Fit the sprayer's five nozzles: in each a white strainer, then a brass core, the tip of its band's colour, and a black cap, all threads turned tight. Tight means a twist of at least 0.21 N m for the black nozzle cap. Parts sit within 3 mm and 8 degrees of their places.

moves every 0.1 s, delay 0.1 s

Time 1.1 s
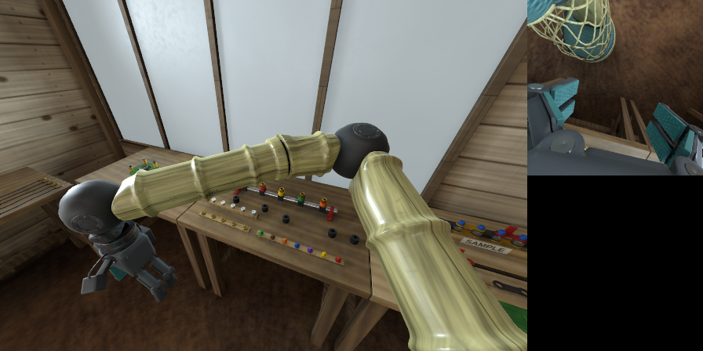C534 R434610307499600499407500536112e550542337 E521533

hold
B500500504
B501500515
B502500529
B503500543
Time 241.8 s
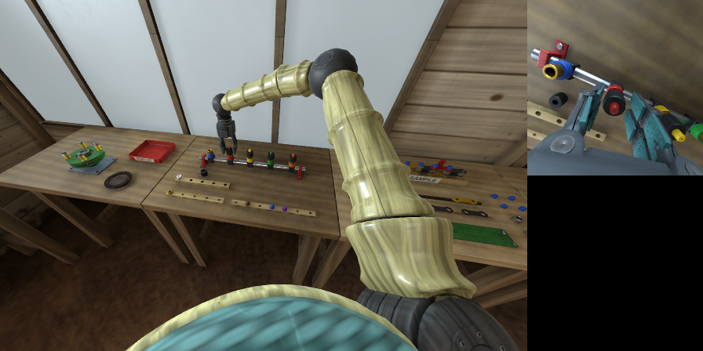C544 R458640447500600500600500507044e545534377 E478543

R500500500501447501500
R501500500500448501500
R500500500500448500500
R499499500500449500500
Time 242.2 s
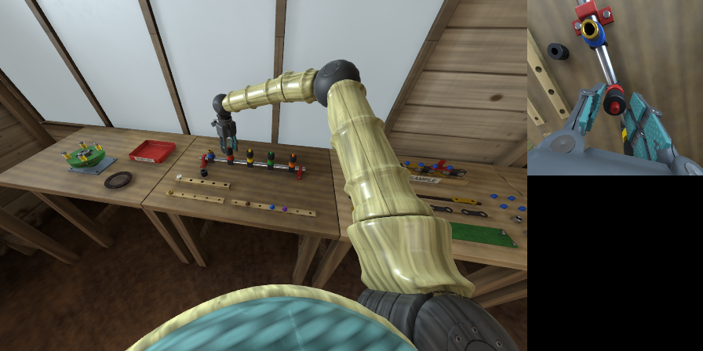C544 R458640447500600500564500577044e550540380 E478543

R499500499500449500500e505509502
R500499499501448500500
R500500499501448500500
R499500500500449500500
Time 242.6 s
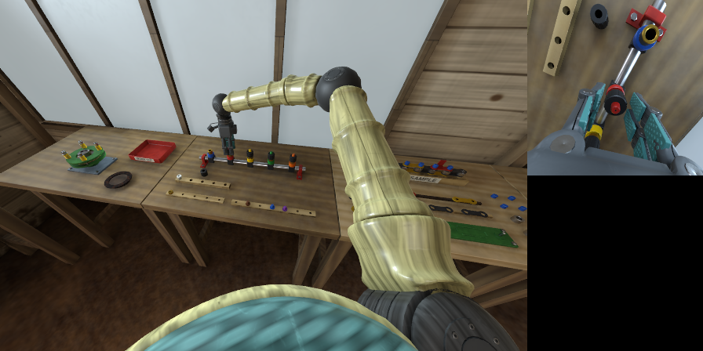C544 R458639447500600500491500600044e552544381 E478543

R500500500500449500500
R500499500500448500500
R500500500500448500500
R499500499500449500500
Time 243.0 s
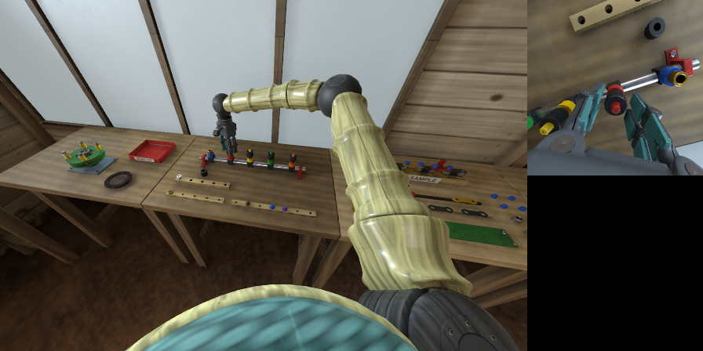C544 R458639447500600500423500564044e555549382 E478543

R499500500500449500500
R500500500500449500500
R501499500500456500500
R500499499500466500500
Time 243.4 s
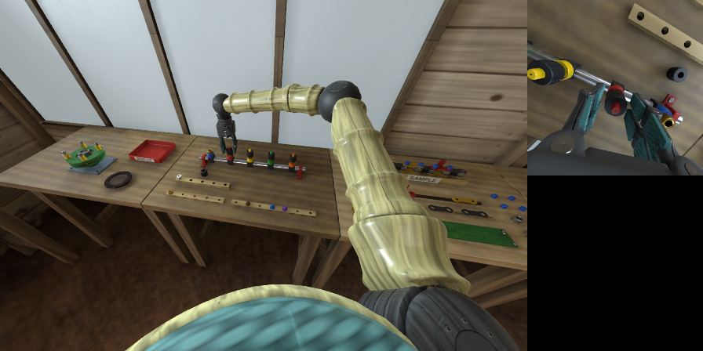C544 R458640447500600500400500494044e556553383 E478543

R499500499500479500500
hold
hold
hold
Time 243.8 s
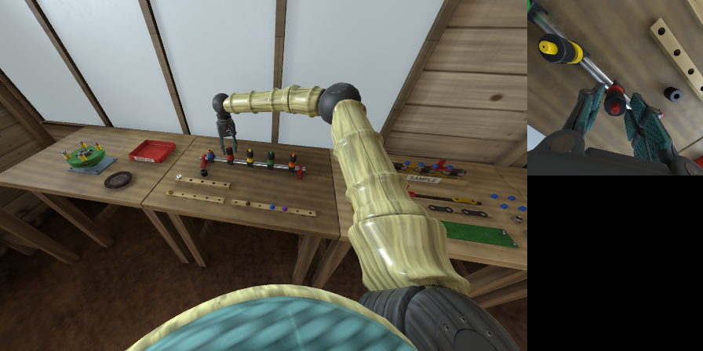C544 R458640447500600499405500469044e557554383 E478543

R500500500500509500480
R500500500500520500500
R500499500500534500500
R500499500500546500500
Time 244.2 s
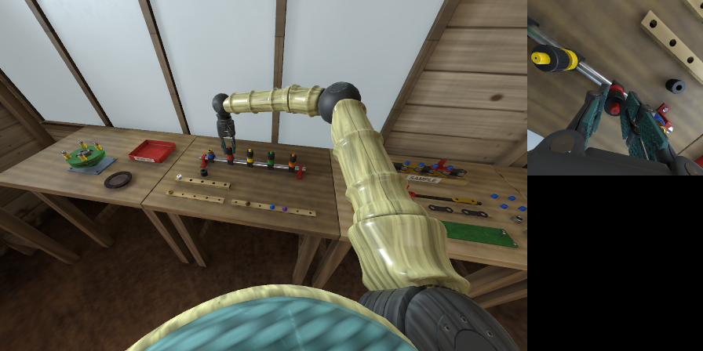C544 R458640447500600499401500489030e557554383 E478543

R500499500500551500500e496488498
R500499500500551500500
R500499500500551500500
R500499500500552499500
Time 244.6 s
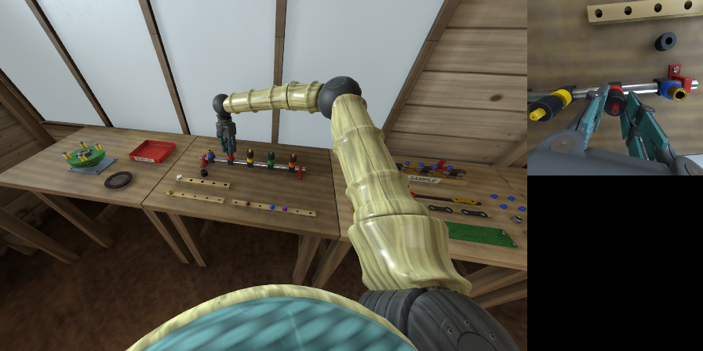C544 R458640447500600500420500560030e555550382 E478543

R500500499500552499500
R500500499499551500500
R501500499499551500500
R501500499499552500500
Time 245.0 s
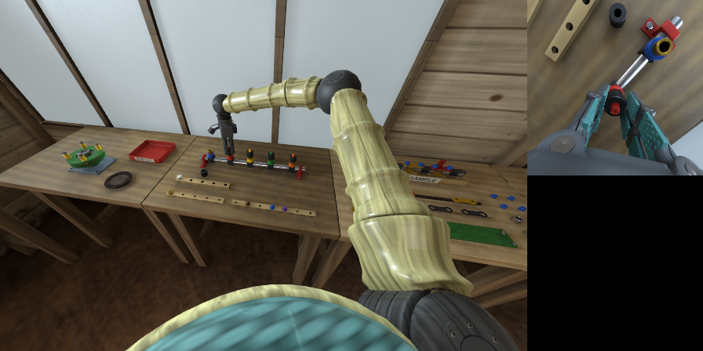C544 R458640447500600500486500599030e554546381 E478543

R500500499499552500500
R500500499499551500500
R500500499499551500500e490487496
R500500499499552500500
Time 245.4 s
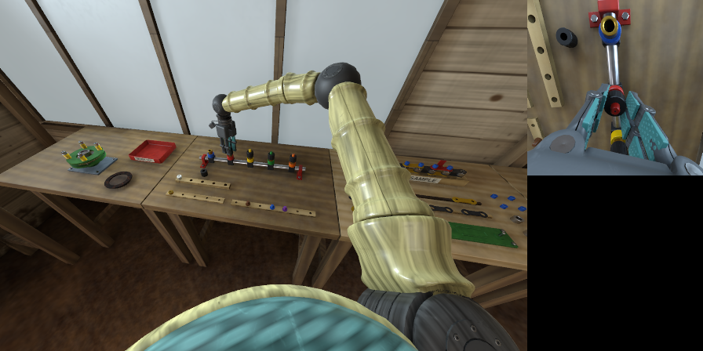C544 R458640447500600501560499580030e551542380 E478543

R501500499499552500500
R501500499499550500500
R501500499499545500500
R500500499499539500500
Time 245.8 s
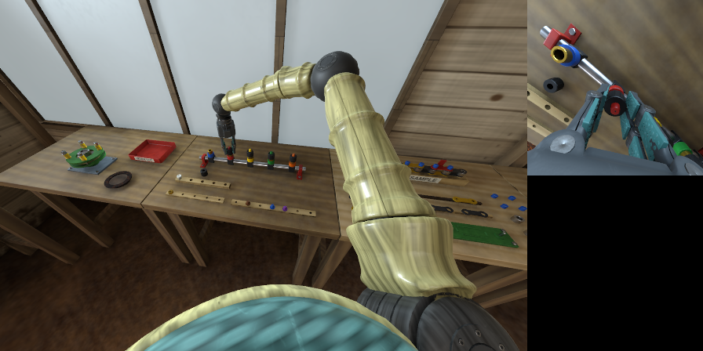C544 R458639447500600501599500517030e547535378 E478543

R500500499499532500500
R501500499499526500500
R501500499499521500500
R501500499499517500500
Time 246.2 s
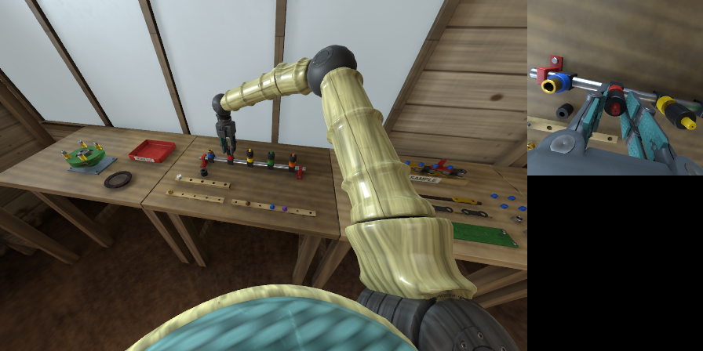C544 R458639447500600501596500471030e544532377 E478543

R501500499499516500500
R501500499499516500500
R501500499499515500500
R501500499499515500500
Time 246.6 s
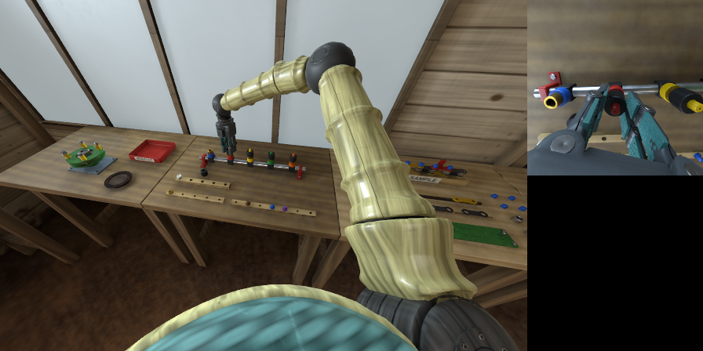C544 R458639447500600500586500449030e542531376 E478543

R501501499500516500500
R501501499500516500500
R501501499499516500500
R501501499499516500500e494494497
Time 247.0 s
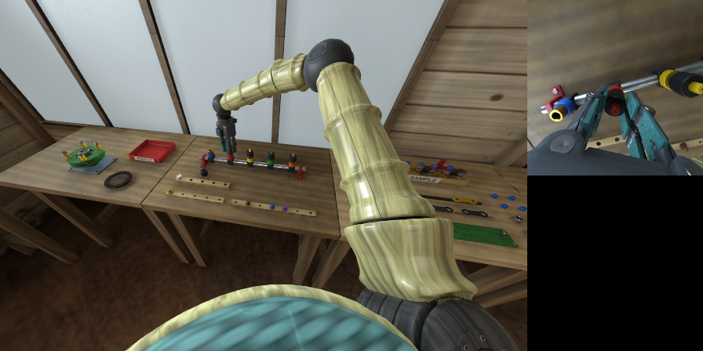C544 R458639447500600500571500429030e541529375 E478543

R501501499500516500500
R501501499500515500500
R501501499500515500500
R501501499500516500500
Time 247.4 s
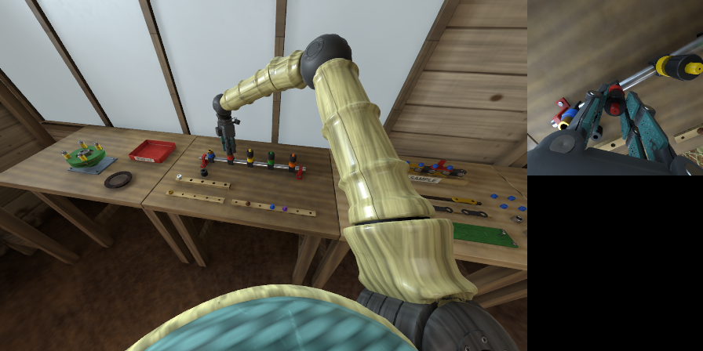C544 R458640447500600500552500415030e539527374 E478543

R501501499500516500500
R501501499500516499500
R501501499499516499500
R501501499499516500500
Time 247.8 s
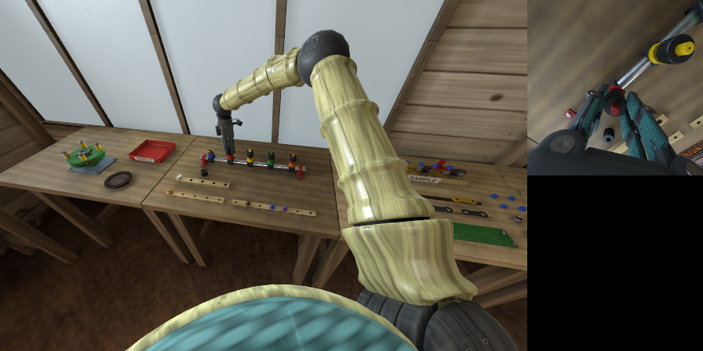C544 R458639447500600500530500405030e536525373 E478543

R500500500500497500500
hold
hold
hold
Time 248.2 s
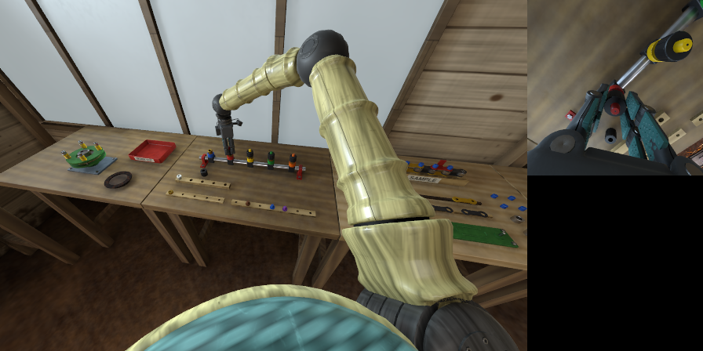C544 R458639447500600500529500404030e536525373 E478543

hold
R500500500500504500500
R500500500500509500500
R500500500500510500500
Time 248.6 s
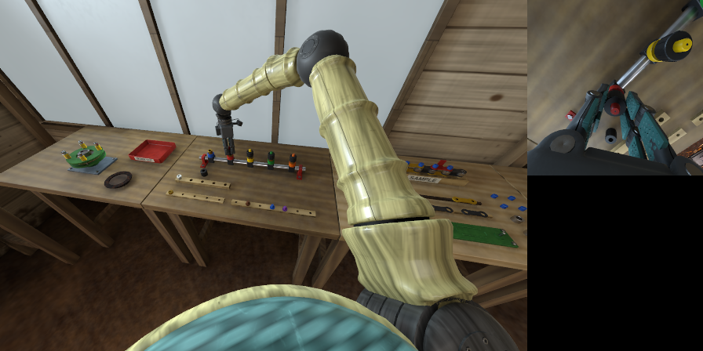C544 R458639447500600500527500404030e536525373 E478543

R500500500500510500500
R500500500500508500500
hold
hold
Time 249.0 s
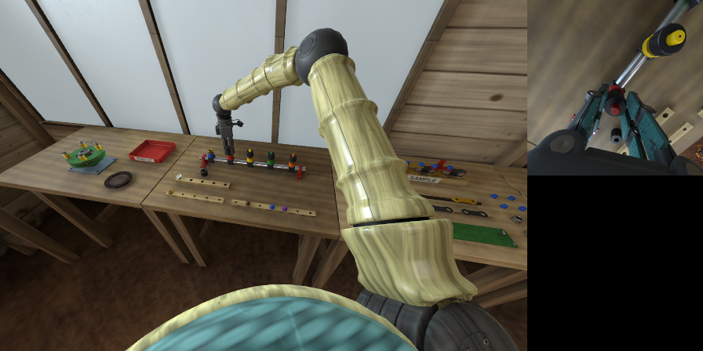C544 R458639447500600500517500402030e535524373 E478543

R500499500500501500514
R500498500
hold
R500498499
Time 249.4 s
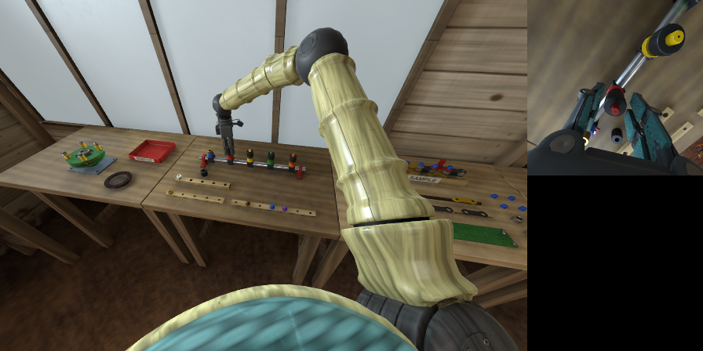C544 R458639447500600500517500401044e535524373 E478543

R500493499
R500487500
R500480499
R497477498500499500500
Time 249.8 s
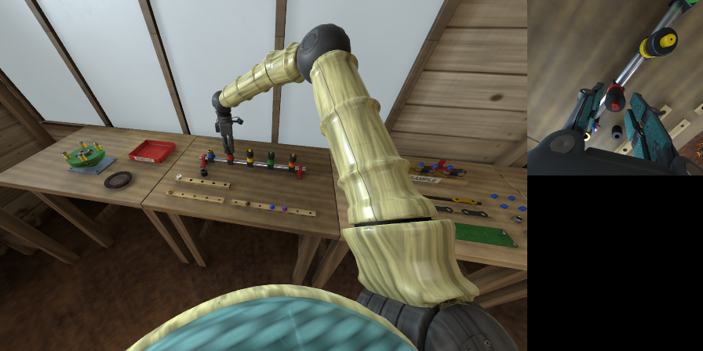C544 R458635447500600500516500401044e535522372 E478543

R484477492500493500500
R470480485500486500500
R462488481500483499500
R459496480500483499500
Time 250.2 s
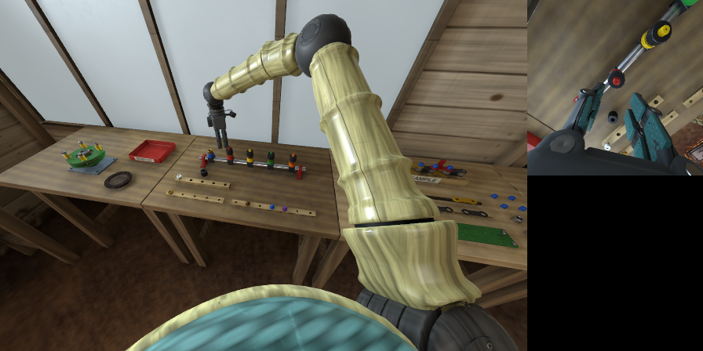C544 R449626443500600500530500405044e534518370 E478543

R458503480500483500500
R459506481500483501500e473506497
R460509481500483500500e473509497
R460511480500484500500e474513499
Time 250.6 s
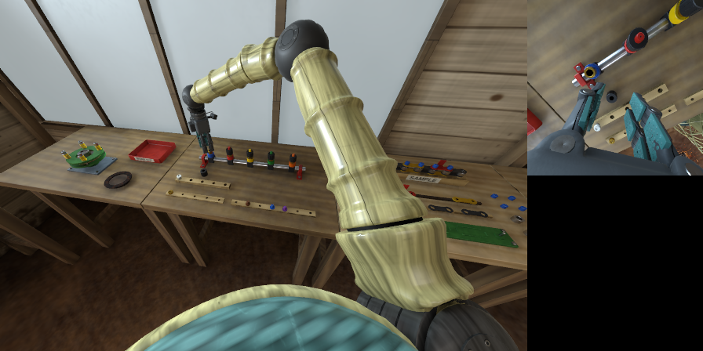C544 R431627434500600500554500416044e522521369 E478543

R460514481500484500500e474516499
R462516482500483500500e474516498
R463518482500483501500
R464520482500483501500
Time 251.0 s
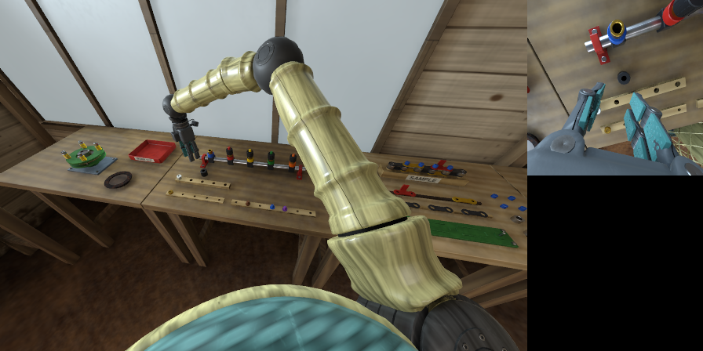C544 R414634426500600500573500432044e510527368 E478543

R467523484500483500500
R472525486500483500500
R478523490501483501500
R485520493501484501500
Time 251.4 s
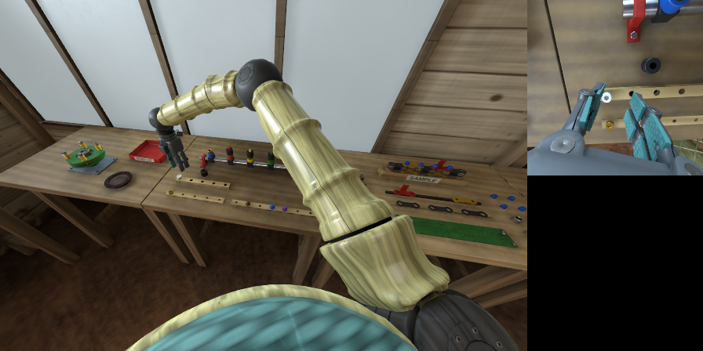C544 R401644419501600500588499453044e500537367 E478543

R491516496500484500500
R494512497500484500500
R497507498500488501500
R500502500500493501500
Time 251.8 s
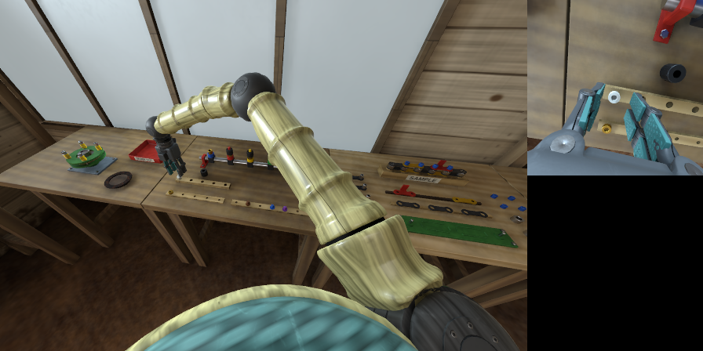C544 R397651418500600500597500476044e496544368 E478543

R501500500500497500500
hold
hold
hold
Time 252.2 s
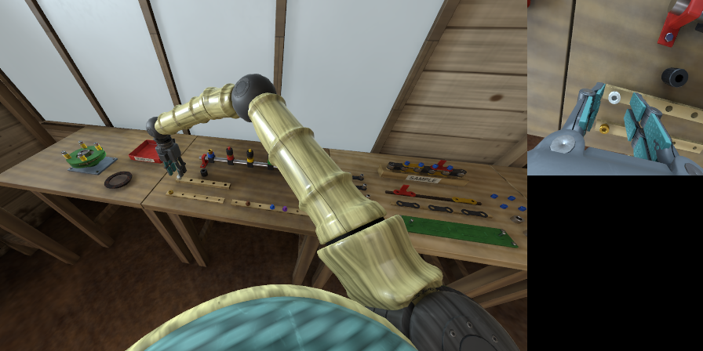C544 R397651418500600500598500480044e496545368 E478543

hold
R500503499
R499507499
R499511499
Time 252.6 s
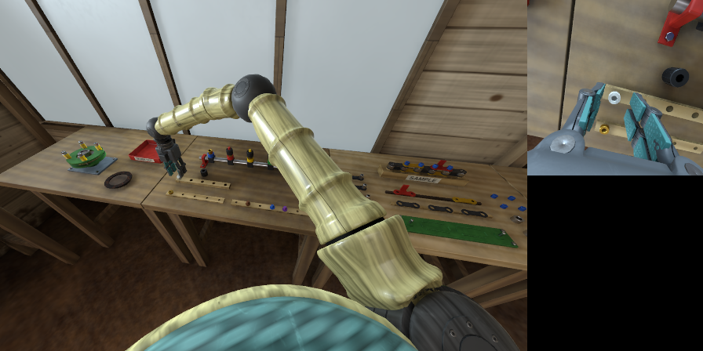C544 R397652418500600500598500480044e496545369 E478543

R499512500
R500509500
R500505500
hold
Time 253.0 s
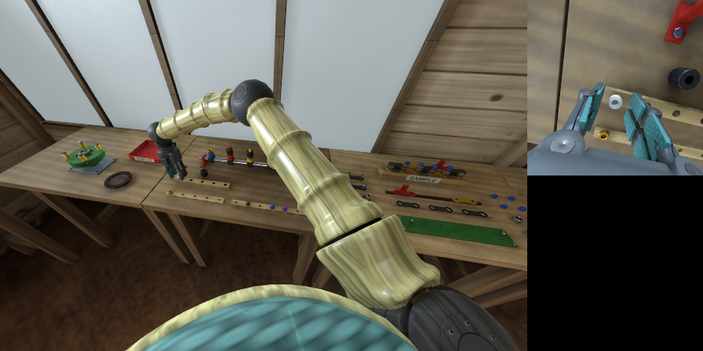C544 R397657417500600500598500480044e495548369 E478543

hold
R500499500500500500470
R500500500
hold
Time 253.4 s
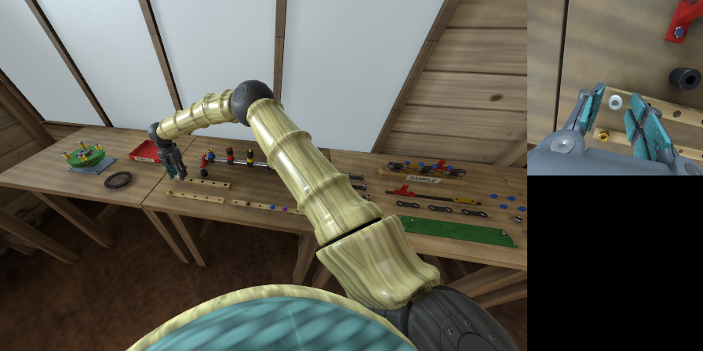C544 R397657417500600500598500480038e495549369 E478543

hold
hold
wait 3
R500496500
R500490500
